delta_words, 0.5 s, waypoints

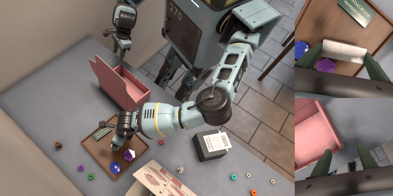R -85 835 755, -21 97 -13, -51 1 86, 55. L -52 909 327, -17 98 6, 37 0 93, 90. Base. Camera 976, 7 86 51, 100 -8 0

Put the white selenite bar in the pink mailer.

R right 0 L right 94 up 54 away 53 tipaway 4 ccw 22 tipright 2 close 3 B500500500
